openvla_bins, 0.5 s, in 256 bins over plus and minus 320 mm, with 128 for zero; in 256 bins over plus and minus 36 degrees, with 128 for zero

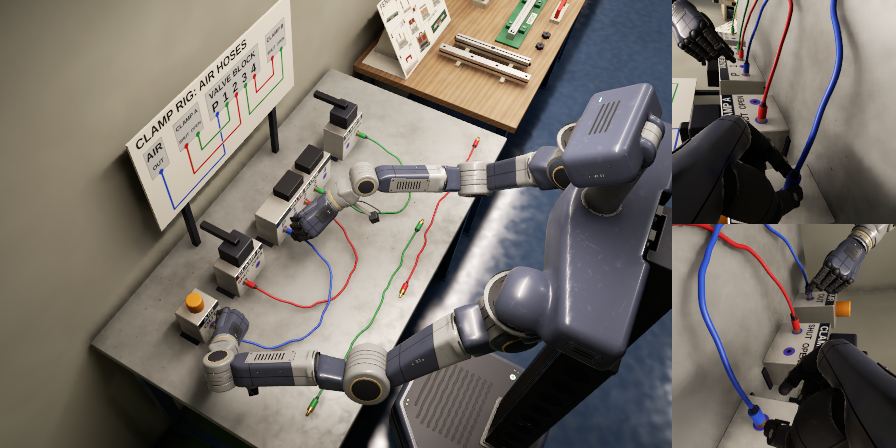R -98 14 1538, -59 16 79, -48 71 -51, 16, tips 15 25 124, 15 69 125, 7 43 74, -10 40 66, -21 39 60. L -279 256 1406, -57 11 82, -56 67 -48, 2, tips 18 -35 124, 17 -59 126, 7 -45 63, -10 -43 56, -22 -42 51. Base. Camera 1357, 2 -57 -82

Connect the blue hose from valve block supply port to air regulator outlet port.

128 128 128 128 128 128 42 128 128 128 128 128 128 128 128 128 128 128 128 128 128 128 129 129 128 128 128 128 15 129 136 131 127 119 131 128 128 128 128 128 128 128 128 128 128 128 128
